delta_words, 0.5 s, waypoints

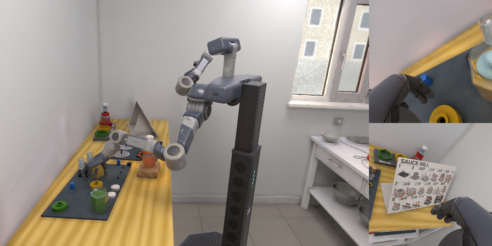R 50 337 1907, 0 100 0, -86 0 52, 96, tips 15 -12 123, 21 106 124, 4 106 125, -13 107 122, -28 104 102. L -389 679 1216, 0 100 0, 97 0 24, 68, tips 15 -5 124, 24 -88 126, 6 -88 126, -10 -40 66, -22 -39 60. Base. Camera 739, 2 30 95, 100 -6 0

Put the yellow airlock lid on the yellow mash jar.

R right 0 tipaway 0 L right 1 down 36 away 1 tipaway 0 open 1t500500500i500500500m500500500r500500500l500500500 B500500500
